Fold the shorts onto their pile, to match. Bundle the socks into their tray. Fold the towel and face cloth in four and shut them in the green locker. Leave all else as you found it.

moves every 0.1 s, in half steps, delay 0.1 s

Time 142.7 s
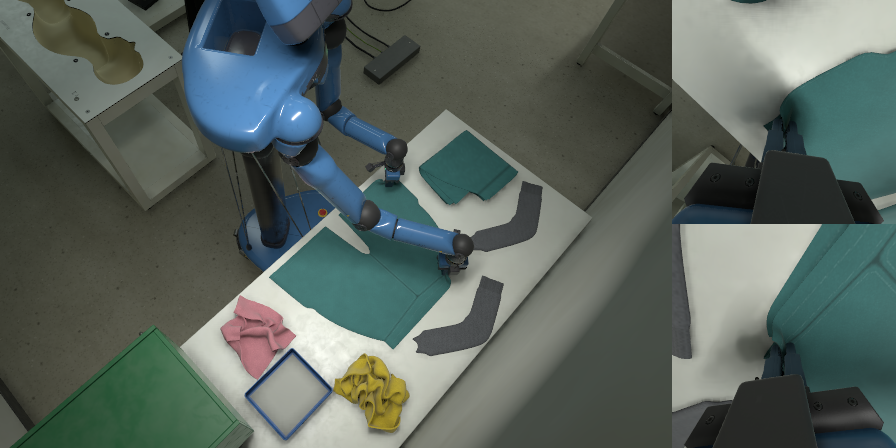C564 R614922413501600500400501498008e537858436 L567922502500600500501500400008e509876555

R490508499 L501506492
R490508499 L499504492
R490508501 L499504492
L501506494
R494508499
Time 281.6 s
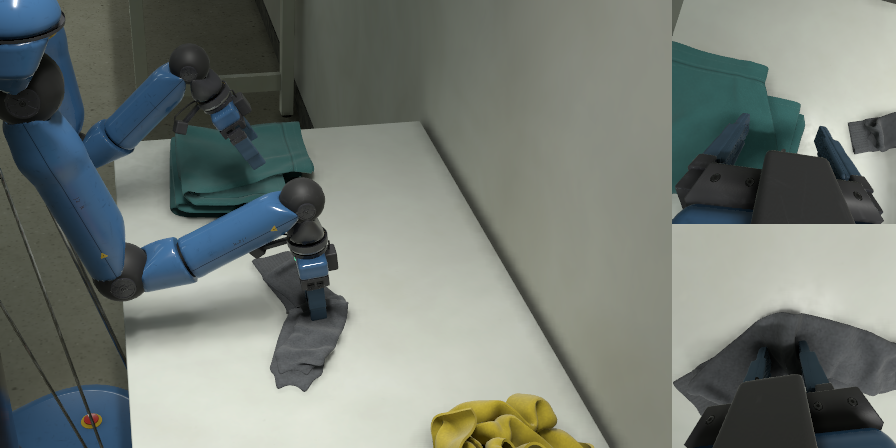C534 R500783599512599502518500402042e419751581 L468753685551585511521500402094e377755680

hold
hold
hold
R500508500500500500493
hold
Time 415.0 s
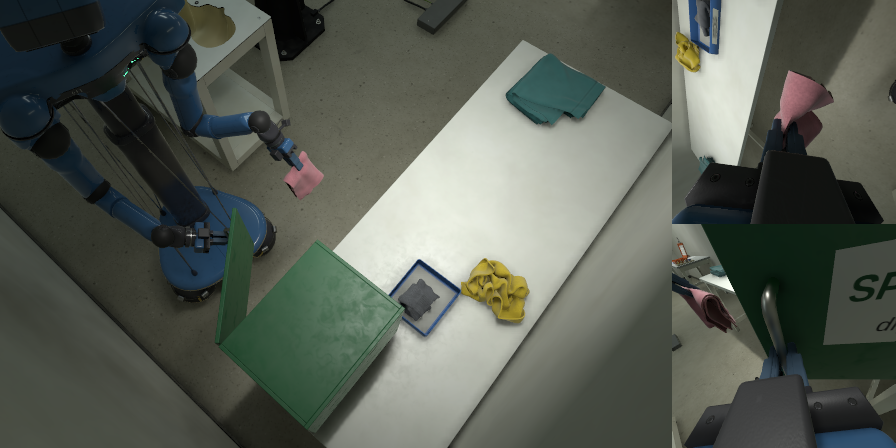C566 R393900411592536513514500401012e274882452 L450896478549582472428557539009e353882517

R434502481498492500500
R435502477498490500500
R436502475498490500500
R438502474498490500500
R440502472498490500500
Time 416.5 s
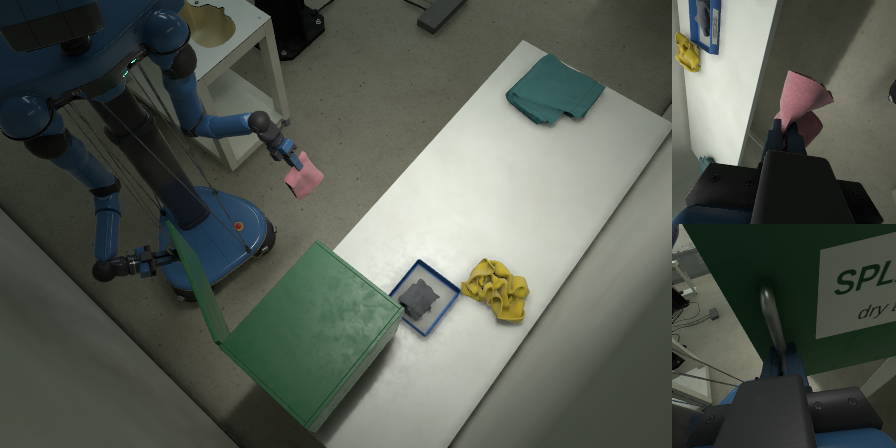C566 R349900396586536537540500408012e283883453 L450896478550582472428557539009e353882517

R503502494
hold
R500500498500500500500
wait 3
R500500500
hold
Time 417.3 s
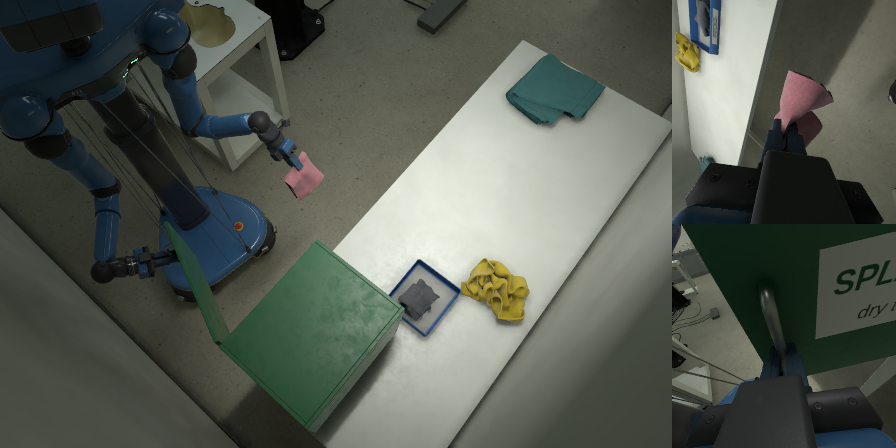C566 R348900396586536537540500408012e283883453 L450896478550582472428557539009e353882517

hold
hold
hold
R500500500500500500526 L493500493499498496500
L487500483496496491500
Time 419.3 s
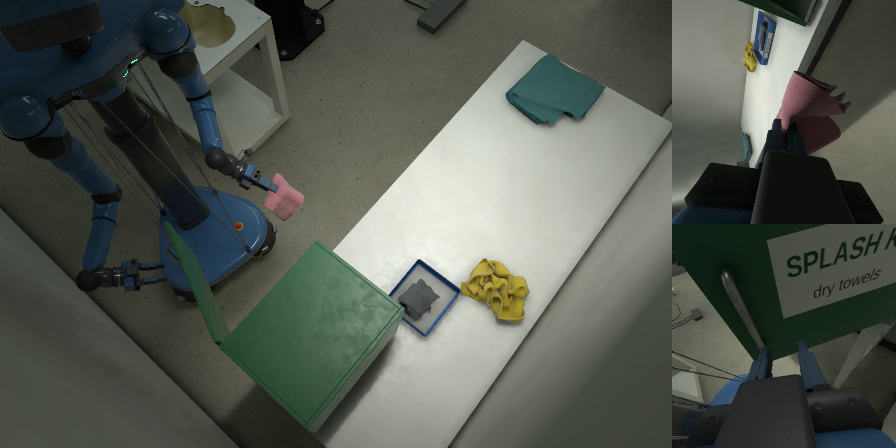C566 R340903379588542523526500403038e285883446 L429897455585545473458589514009e357875548

R506516469499506504500 L480498480494494487500
R510516471499506504500 L483500482496494487500
R509516473500506502500 L485502485496496489500
R505510485 L490500490
L496498497498498498500
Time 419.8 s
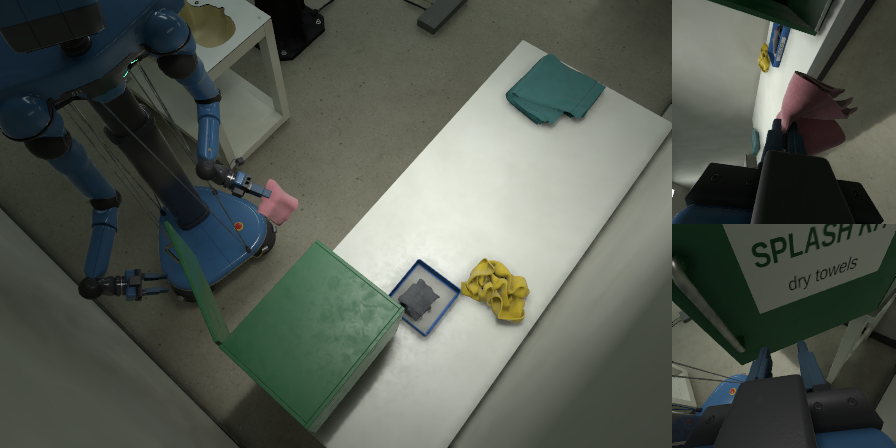C566 R342907373588543520522500402038e285883441 L425897450590537475465593510009e364877545

hold
hold
R500500500
hold
hold
hold
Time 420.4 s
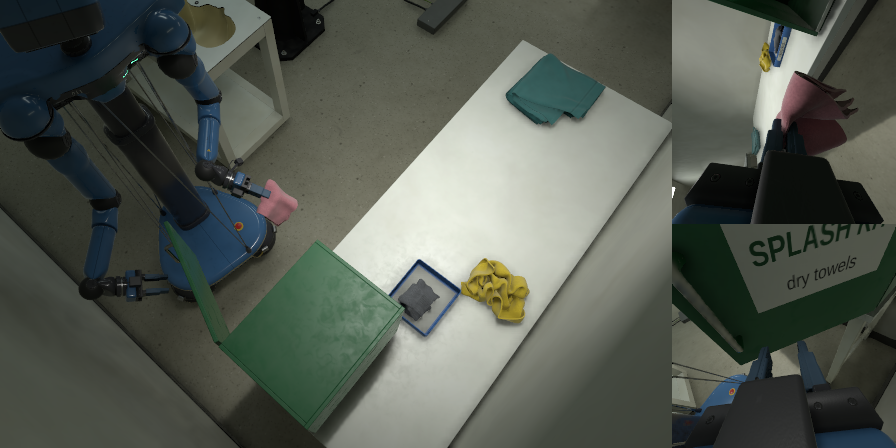C566 R342907373588543520522500402038e285883441 L425897451590536476465593510009e365877545

L502498500
hold
hold
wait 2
B501501497
B503505488
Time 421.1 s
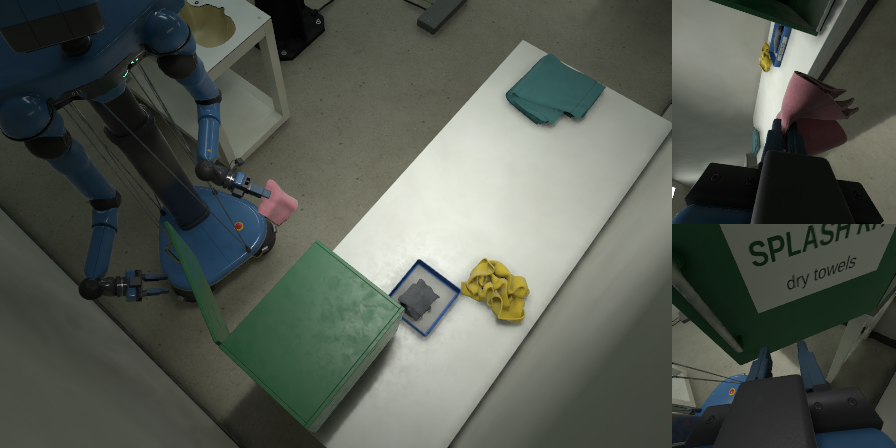C566 R341907373588543519522500402038e285883441 L425897450590536475465593510009e365877544

B507510476
B510515464
R504500499500500502500 B513519453
B516522444
B519525437
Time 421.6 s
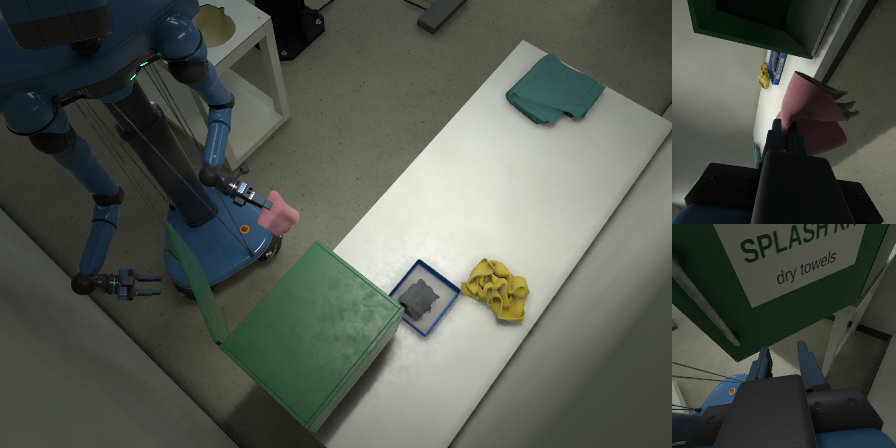C566 R334907371590544506507500400038e288883447 L428897435585536462467593515009e383877537

B521527431
B522528426
B522529424
B522529425
B521528428
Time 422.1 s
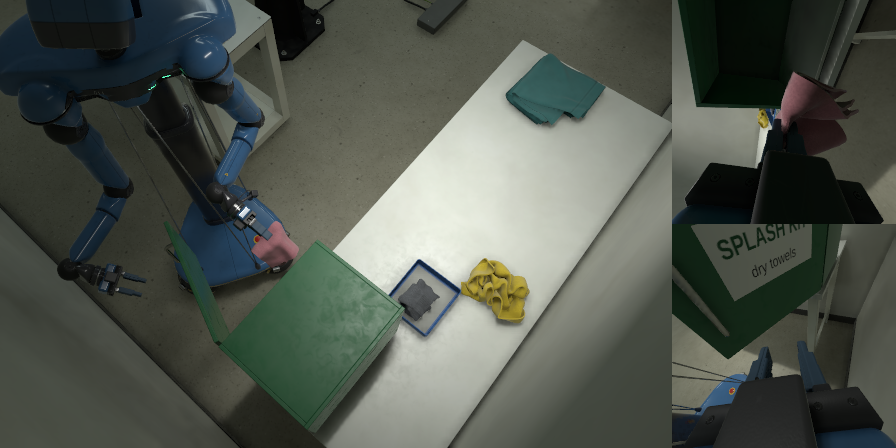C566 R318907369588544481479500402038e296883455 L427897404571536440472593523009e412877515

B520527431
B518525437
B516521445
B513518455
B510514465
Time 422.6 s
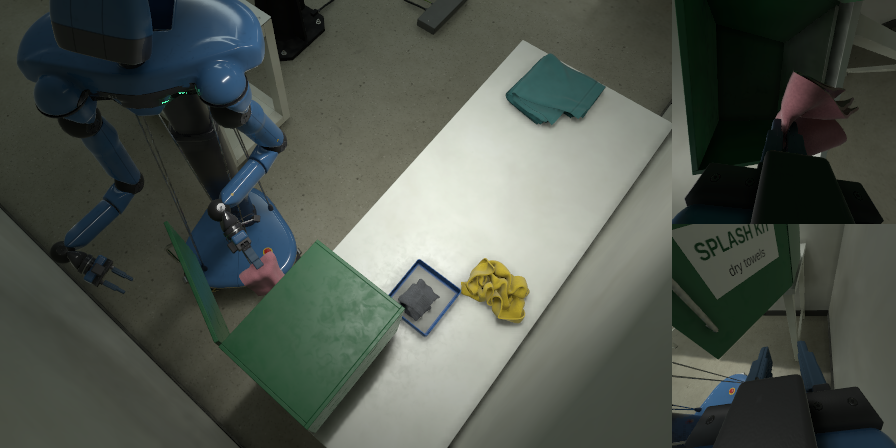C566 R306907371581544461457500410038e304883460 L420897381556536425478593529009e430877492

R500498502 B506509476
B503504489
L497498504
hold
hold
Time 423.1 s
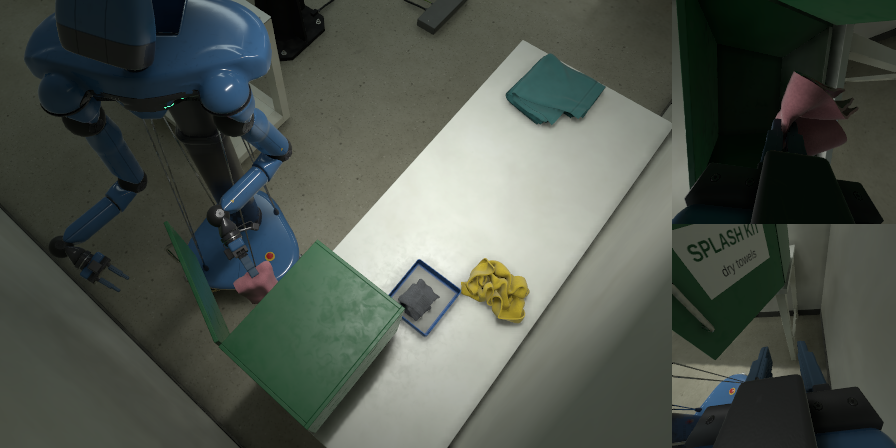C566 R304907372579544458453500412038e305883461 L418897377552536423480593530009e433877487

R500500500
hold
hold
hold
hold
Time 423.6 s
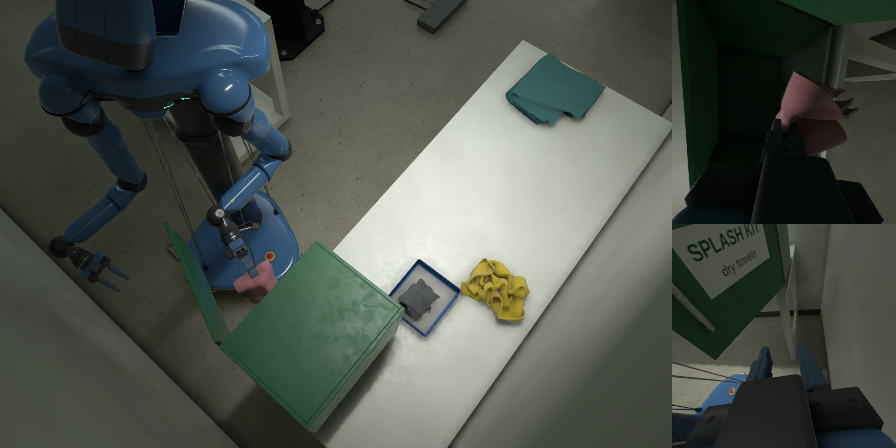C566 R304907372579544458453500412038e305883461 L418897377552536423480593530009e433877487

hold
hold
hold
hold
hold
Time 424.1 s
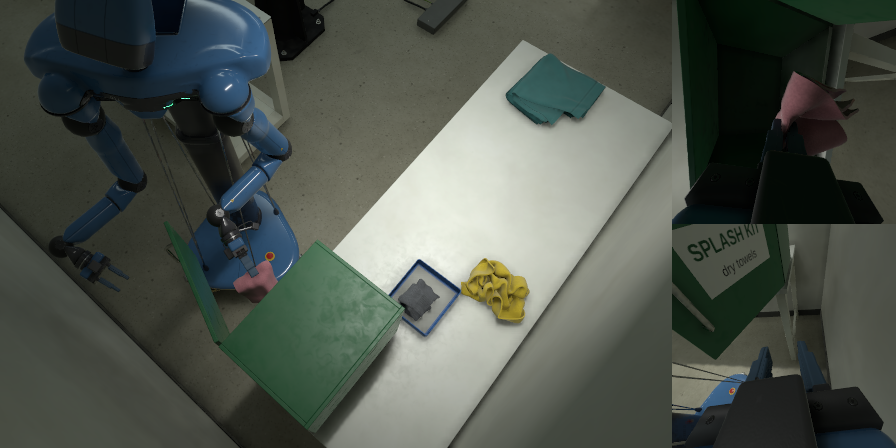C566 R304907372579544458453500412038e305883461 L418897377552536423480593530009e433877487

hold
L507500477
L513500452498498498500
L517502442496498497500
L518502440496498497500
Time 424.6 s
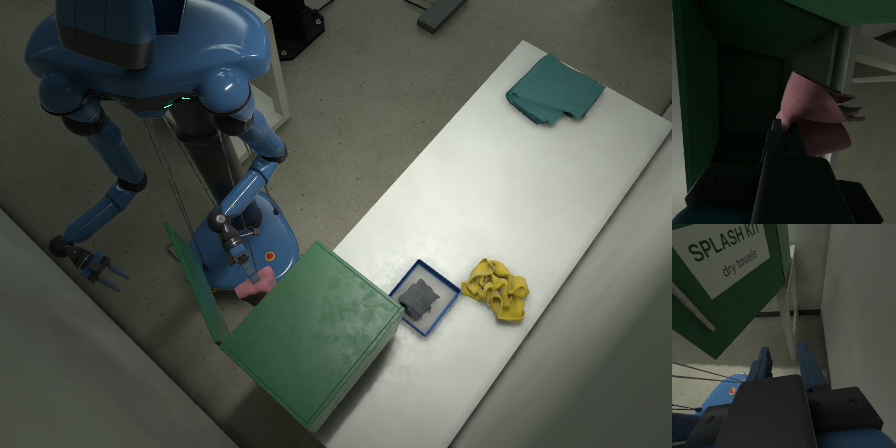C566 R304907372579544458453500412038e305883461 L420897368554534423480594528009e427879484

L520502439496498497500
L523500435496498497500
L526500432497498495500
L528500428497498495500
L533502423496498497500
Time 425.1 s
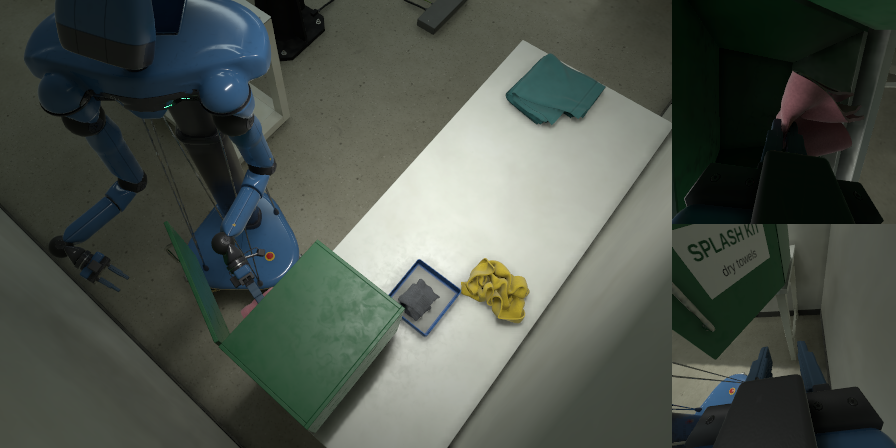C566 R304907372579544458453500412038e305883461 L428898347557530423482595524009e417883471

L536502421494496497500
L540500420
L546500421496496497500
L550500422496494497500
L552500421498494498500
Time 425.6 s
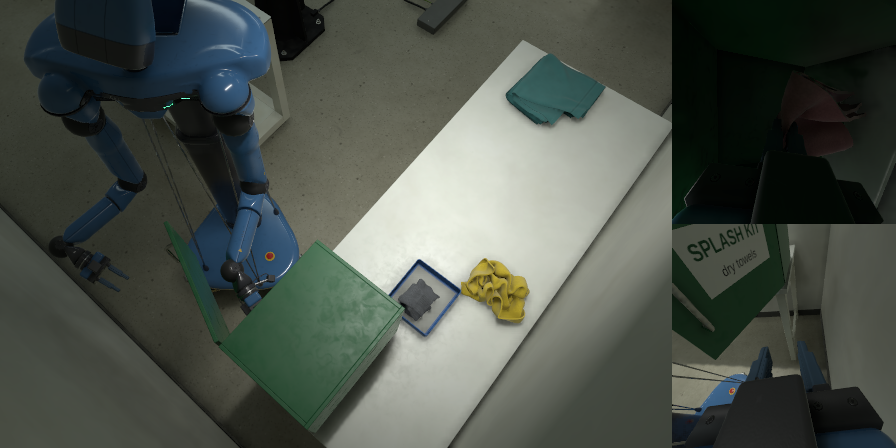C566 R304907372579544458453500412038e305883461 L441899325561526425483596520009e413883451

L556500423498496498500
L555500425498496498500
L552500431498496500500
L551500437498494500500
L546500442
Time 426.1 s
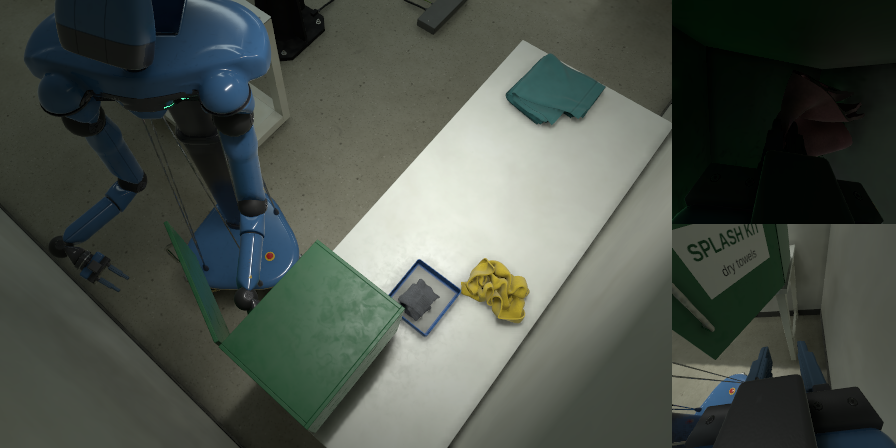C566 R304907372579544458453500412038e305883461 L455899308565525428484597519009e415878430

L541502445498496498500
L538502452500496498500
L533506457500498500500
L528518461502498502500
L525530466503500505500
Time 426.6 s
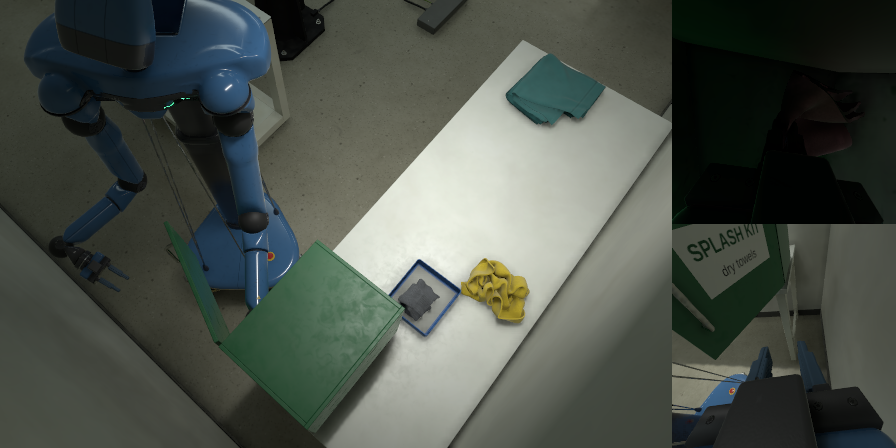C566 R304907372579544458453500412038e305883461 L466902293567526430483597519009e419869413

L511532484505500505500
L498530500505500505500
L490528508505500505500
L488530512505500507500
L487532516507500507500
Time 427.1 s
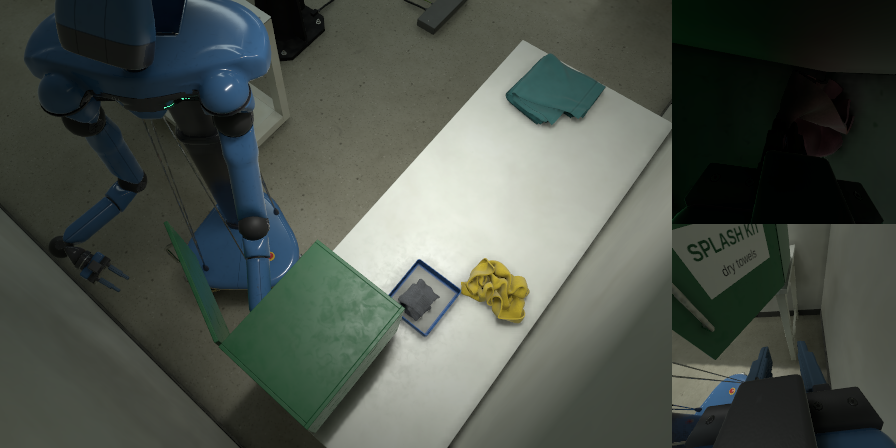C566 R304907372579544458453500412038e305883461 L465911294565533431477595524009e419867409

L485532515509500508500
L480532517509500508500
L477532522509500508500
L475532526509500508500
L472532527508500510500
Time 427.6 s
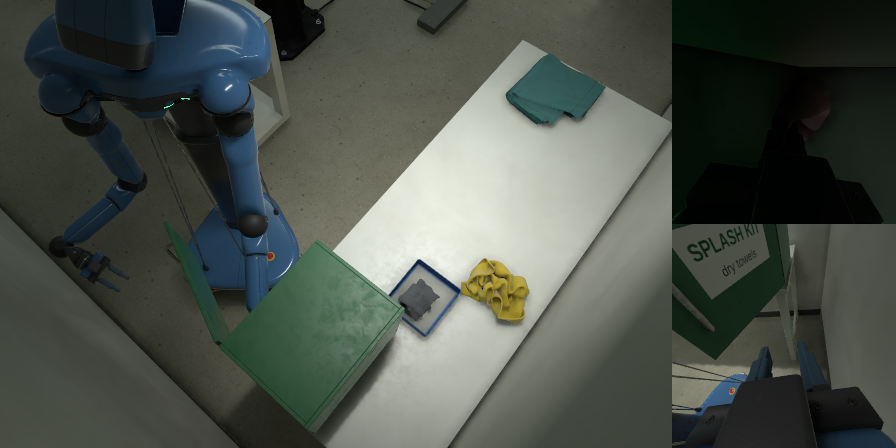C566 R304907372579544458453500412038e305883461 L459919299563542434471591530009e417870413

L470530529509500508500
L470530529509500508500
L472526527507500507500
L472524527507500505500
L473520525507500505500
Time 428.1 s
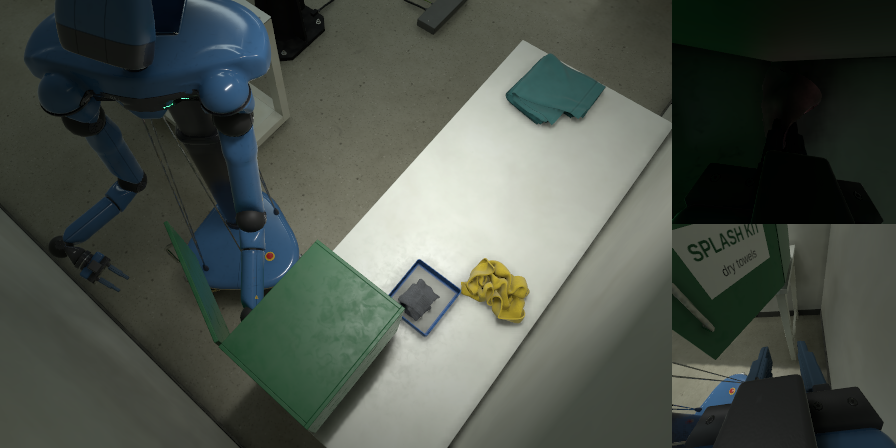C566 R304907372579544458453500412038e305883461 L451927307559550437466586537009e415873420

L475518526505500505500
L477514524505500505500
L477512522505500505500
L480510520
L482510519504500503500
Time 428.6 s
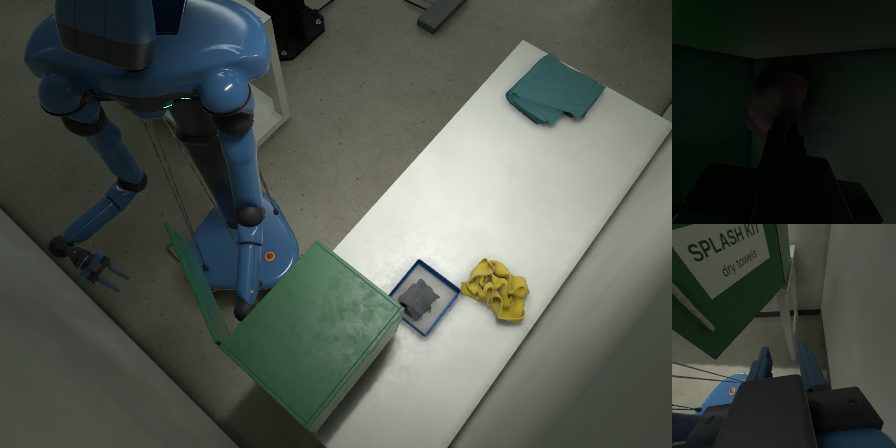C566 R304907372579544458453500412038e305883461 L445931313557555439462584540009e413876425

L488506512
hold
hold
hold
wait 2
L500498500502500500511
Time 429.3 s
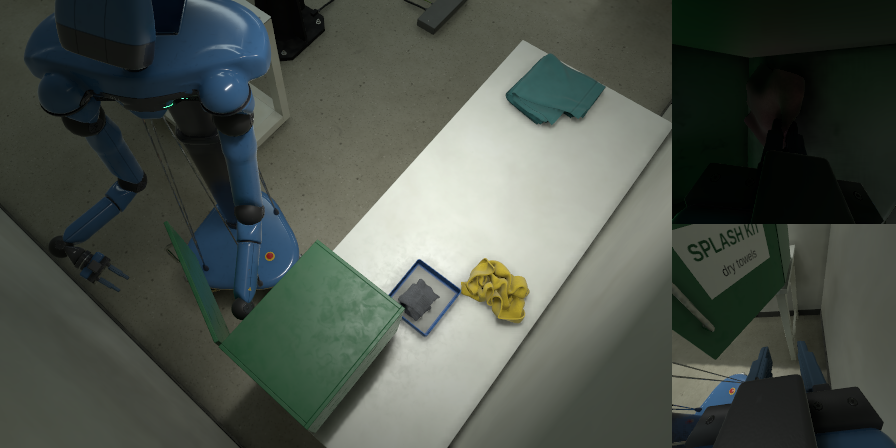C566 R304907372579544458453500412038e305883461 L443932314557556440462583541009e413876426

L500496500502500500525
L500494502
L495496505500500502527
L485496513
L477496524498500498500
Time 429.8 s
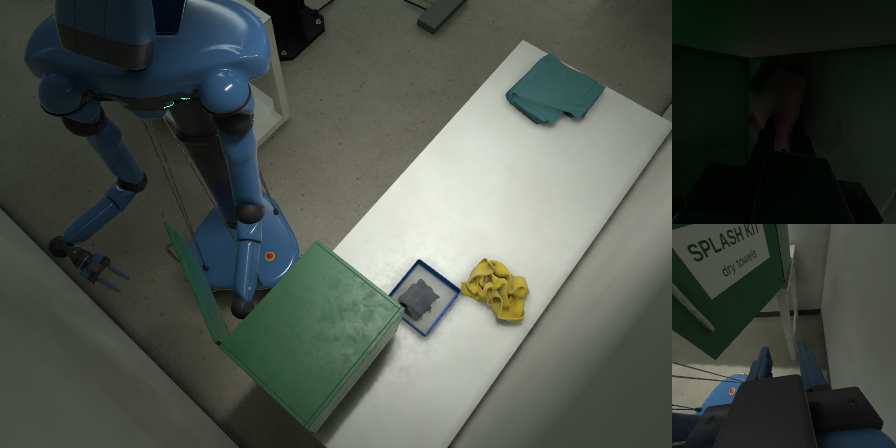C566 R304907372579544458453500412038e305883461 L441930316557556440461583541035e413877428

L473500532
L475498534498500498505
L479490537498498500500
L484484542500498500511
L492472541
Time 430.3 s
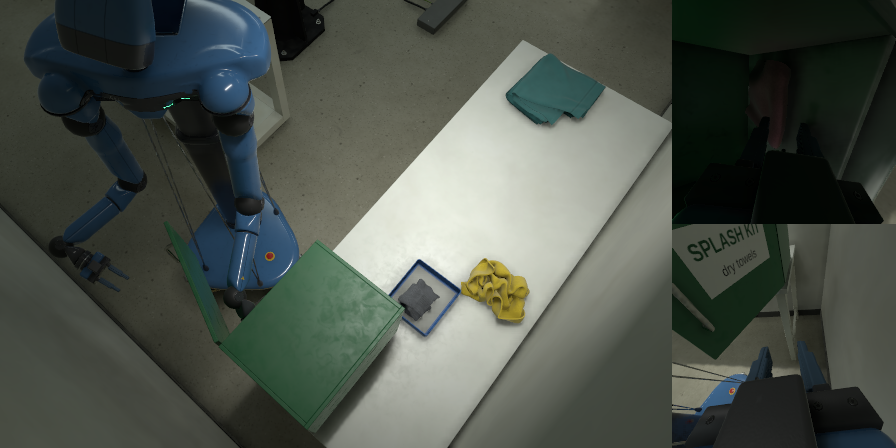C566 R304907372579544458453500412038e305883461 L436928325558555440462584539051e411880439

L496462542500498500509
L502456541
L509454536500498500506
L514456531
L515460525
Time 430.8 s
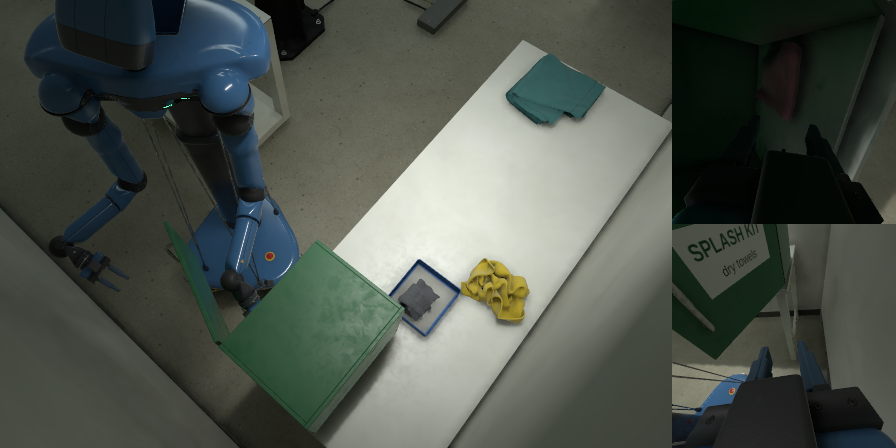C566 R304907372579544458453500412038e305883461 L437916336559555440461584539066e413882450

L511476516
hold
hold
hold
hold
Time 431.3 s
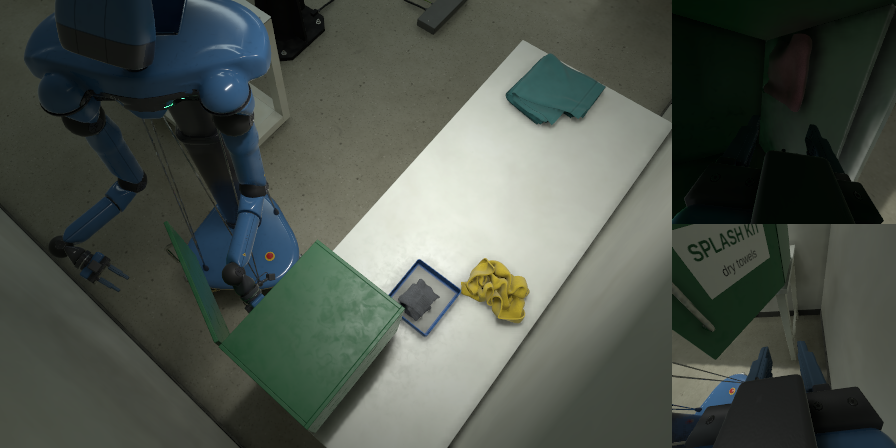C566 R304907372579544458453500412038e305883461 L438913338559555440461584539066e413883452

L514504489498502498488
L531508477498504498473
L540508471498506498500
L545510468496506497460
L550512463496508497470
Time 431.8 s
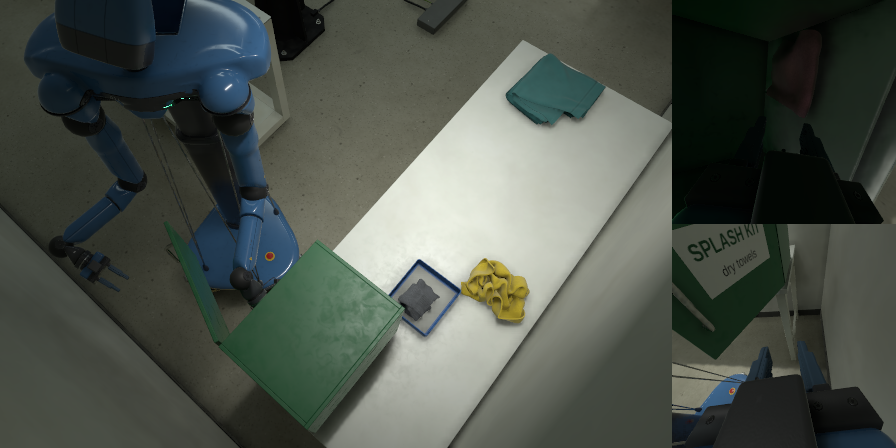C566 R304907372579544458453500412038e305883461 L448916331557552437465585539028e414882449

L552512461496508497465
L554512462496508497500
L554512462496508497500
L550512463496508497500
L545510466496506497500
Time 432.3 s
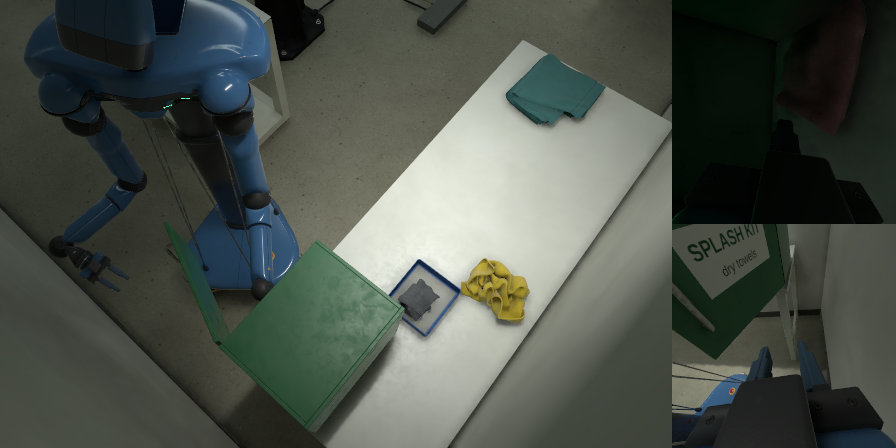C566 R304907372579544458453500412038e305883461 L462920320554549431470587539000e417881440

L540508471496506497500
L533508476
L519504487498502500500
L507500497
hold
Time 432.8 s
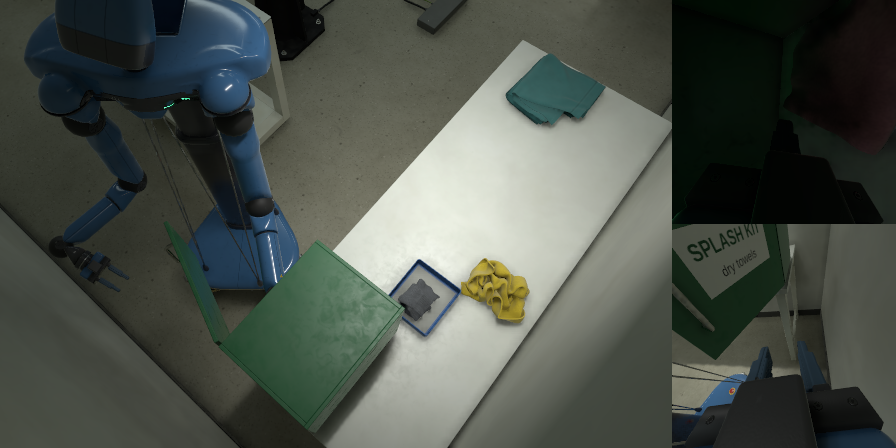C566 R304907372579544458453500412038e305883461 L468921316552547429472588538000e420879434

hold
hold
hold
L490502478506500503500
L482506456513498509500
L484508446516496513500
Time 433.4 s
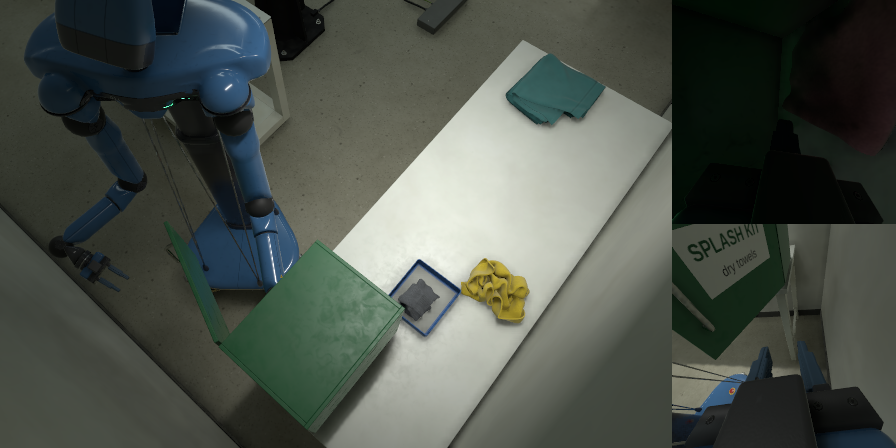C566 R304907372579544458453500412038e305883461 L466921311551551431470586541000e421877428

L488514449518496514500
L496518458520496514500
L505524473518496514500
L513530486514498513500
L516534493511500508500
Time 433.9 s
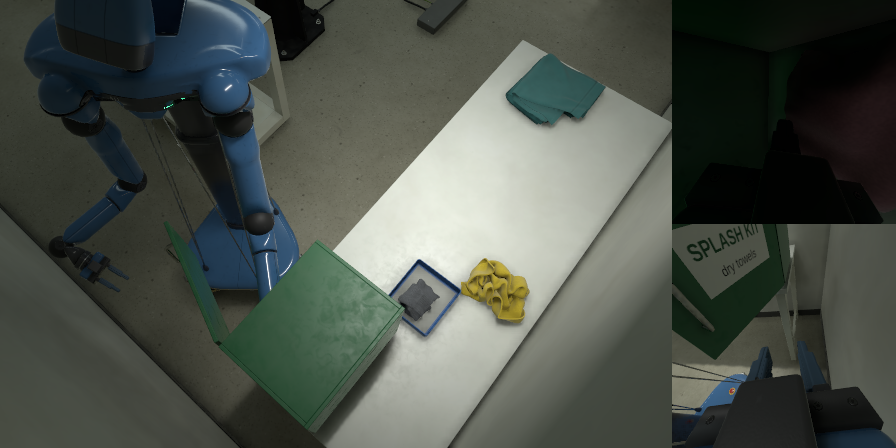C566 R304907372579544458453500412038e305883461 L466927301547566442459575552000e424867411

L517522497505500505500
L518510503
L519506508
L521504508
L521504506
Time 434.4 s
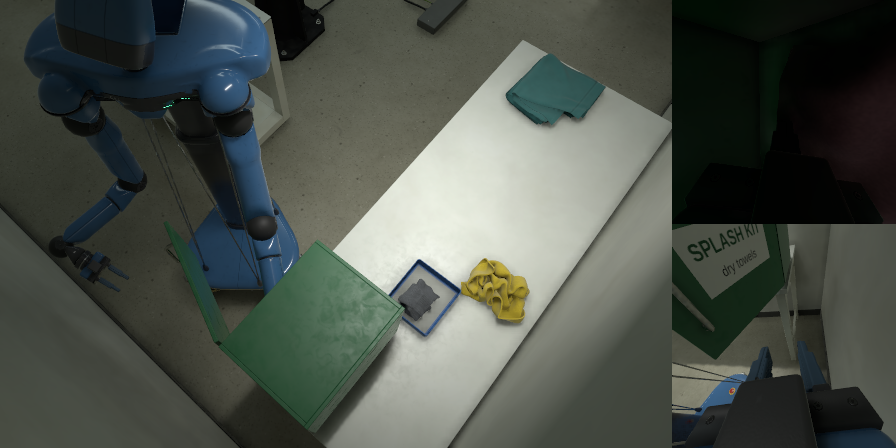C566 R304907372579544458453500412038e305883461 L471931301545570444456572554000e427865408

L521504506
L521504506
L521504508
L521502508
L520500510500500498500
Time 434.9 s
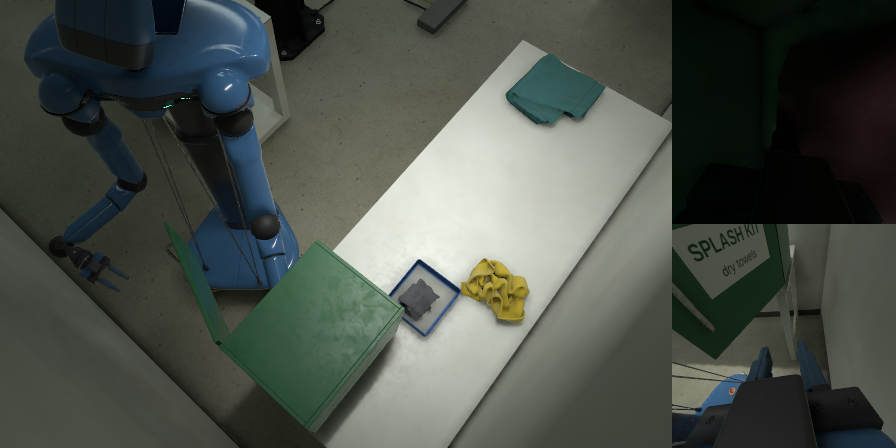C566 R304907372579544458453500412038e305883461 L476931303545570444456572554000e429865409

L517488520497500495500
L508474532491500492500
L498464542489500492500
L489460545489500492500
L478460549489500492500
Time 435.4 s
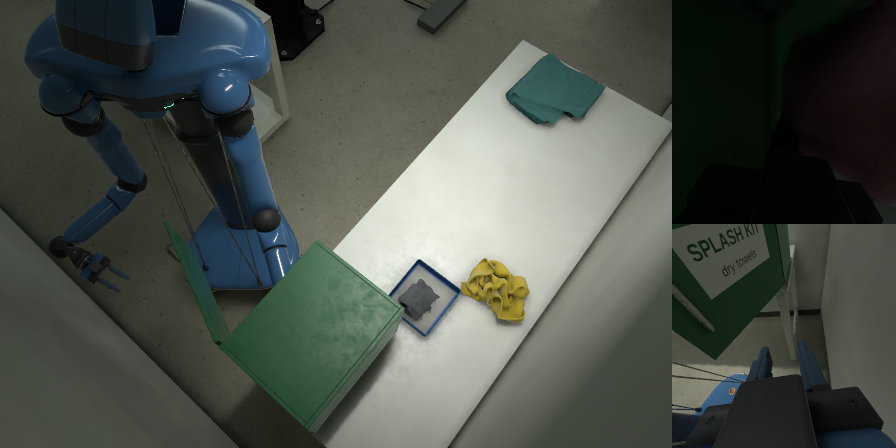C566 R304907372579544458453500412038e305883461 L478925311548564440460577550000e426874423

L469464553489502492500
L463470554489502492500
L458476551491502492500
L457482545493500493500
L460486539493500495500
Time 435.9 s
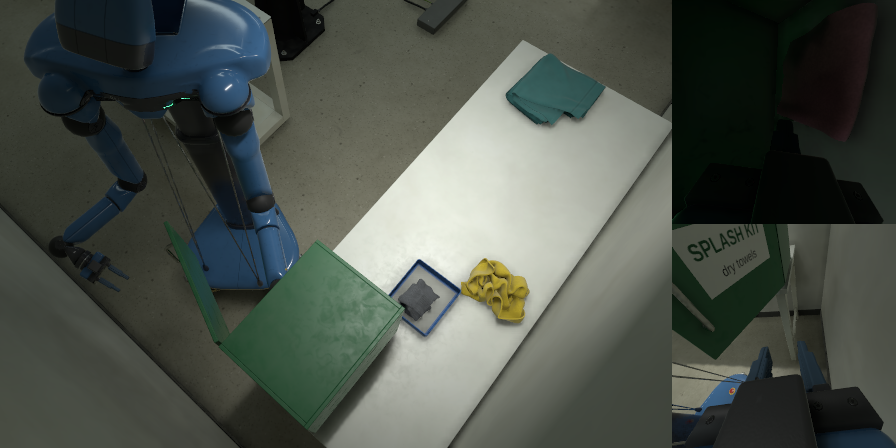C566 R304907372579544458453500412038e305883461 L467917326552555434467584543000e419881443

L477492522
L493498507
hold
hold
L492502478502500500500
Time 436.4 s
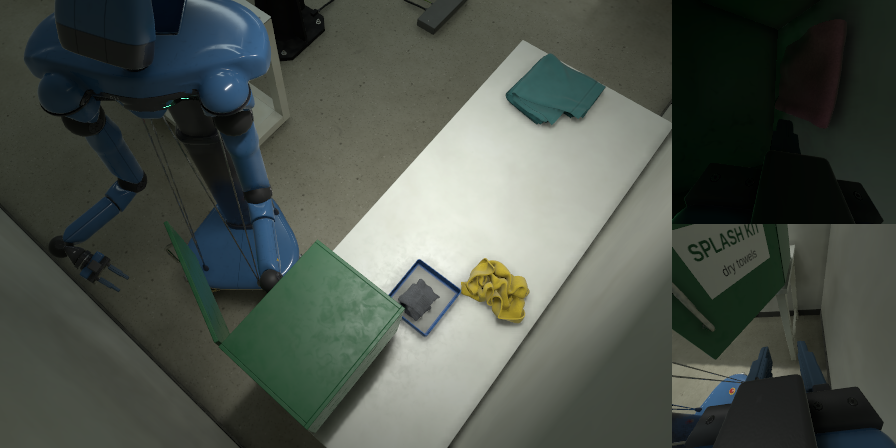C566 R304907372579544458453500412038e305883461 L464916329552553433468585542000e417882447

L484504458504500503500
L480510447505498505500
L480518445507498505500
L484526446509498506500
L489532451509500506500
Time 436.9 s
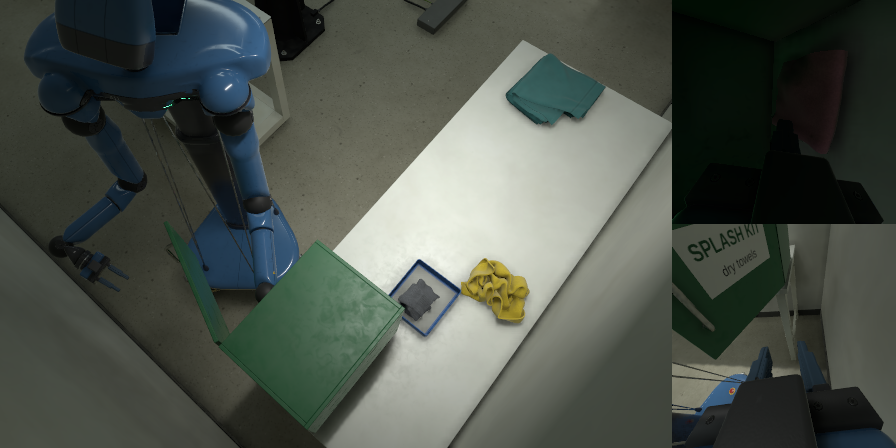C566 R304907372579544458453500412038e305883461 L460919317551557436464582545000e419878431

L497534463509500508500
L501536472509498508500
L504538478511500508500
L503538484511500508500
L499524484505500505500
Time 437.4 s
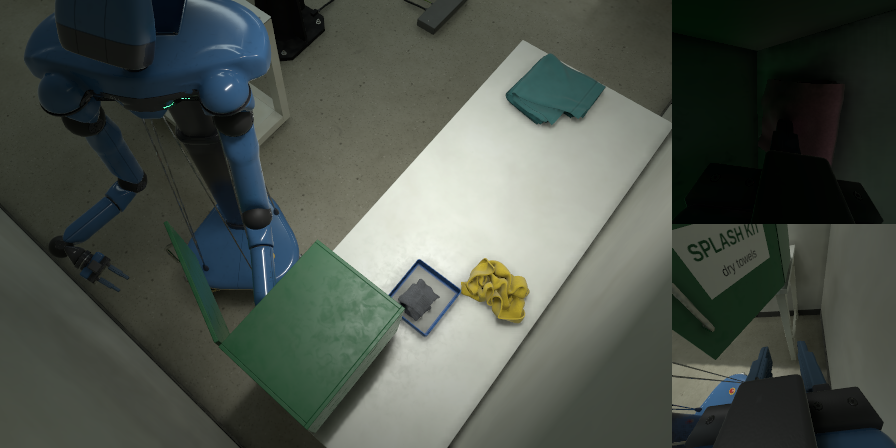C566 R304907372579544458453500412038e305883461 L460931307547567443458574553000e421872418

L494510480
L492506480
L492506478
L492506476
L490506478
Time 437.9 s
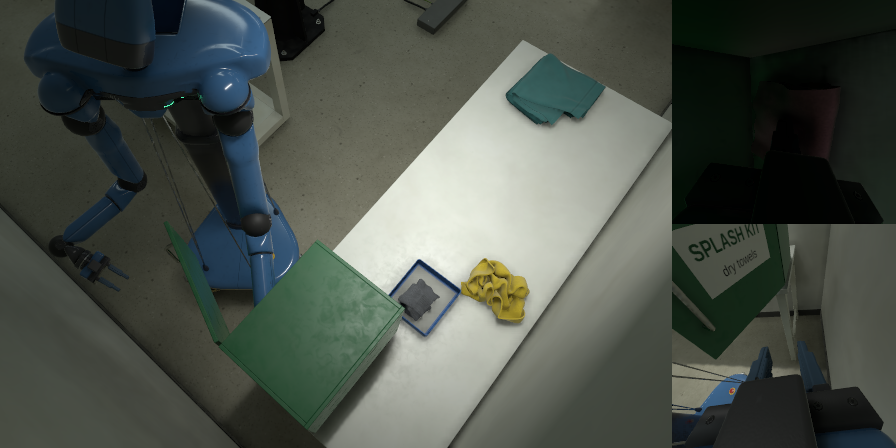C566 R304907372579544458453500412038e305883461 L458931301547567443458574553000e421867410

L490506478
L492502480
L491482496496500497500
L489460514491500492500
L486454532489500492500
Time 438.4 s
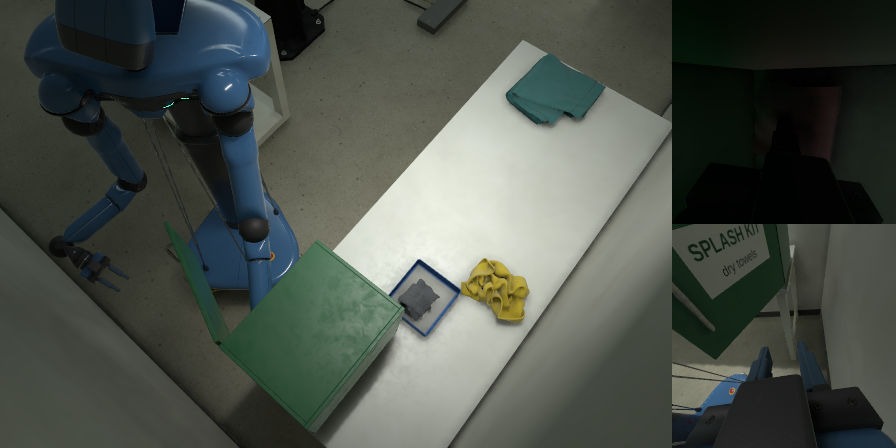C566 R304907372579544458453500412038e305883461 L455927299548565441460576550000e419868411

L483456544491500494510
L479458555493500495500
L477460565493500495530
L476466573493500495500
L475472579493500495527
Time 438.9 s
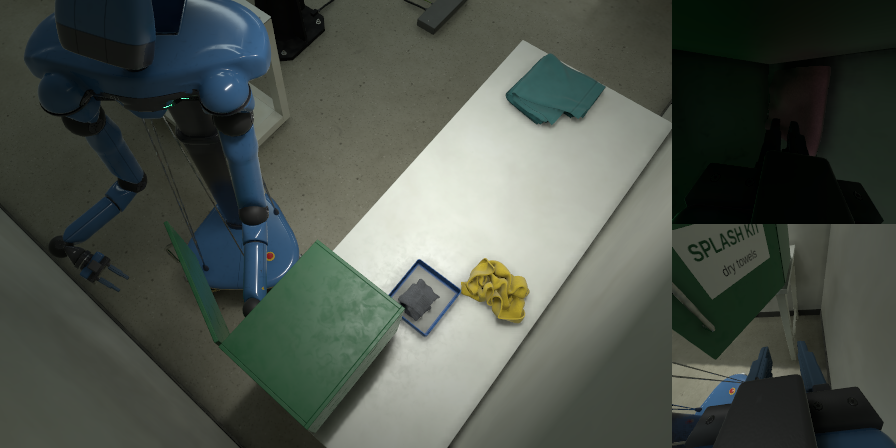C566 R304907372579544458453500412038e305883461 L450917312551558437463581545027e416878432

L474478583493500495500
L474482583495500495516
L476488579497500495500
L480492570497500495500
L490496543496500497500
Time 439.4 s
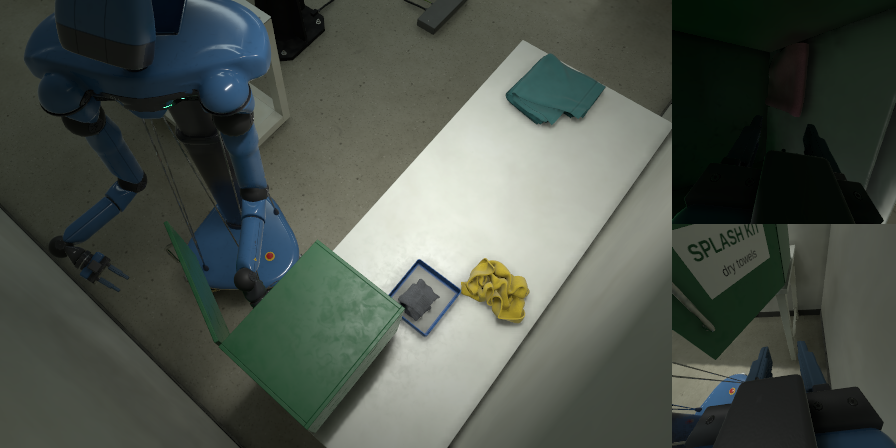C566 R304907372579544458453500412038e305883461 L443912334553553434467585542060e414883454

L497498514
hold
hold
hold
R501480494497500507512 L486498528
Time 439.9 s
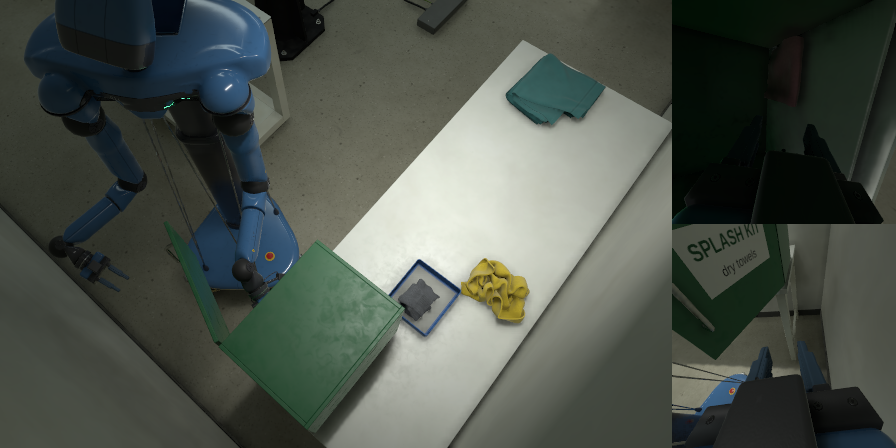C566 R304907372579544458453500412038e305883461 L442912337553552433468585541060e414883456

R502460488493502515500 L475496556500502500500
R500452488493502517500 L471492564498506500500
R501452486493502517500 L472490560
R503450482491502517500 L470488557498504500500
R501448482490502518500 L469484553498506498500
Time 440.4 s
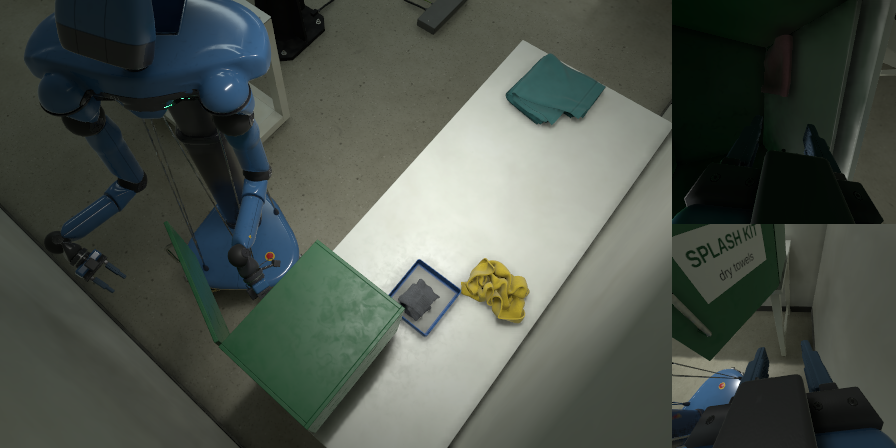C566 R304896369572552454453488413050e305883460 L435910352551551431469586541060e416882473

R502448480490502520500 L470480547498506498500
R502446480490502520500 L471478543500506500500
R502444480490502522500 L473474533500506500500
R502444478489502524500 L477468524500508500500
R505444476487502524500 L475458511500512500500
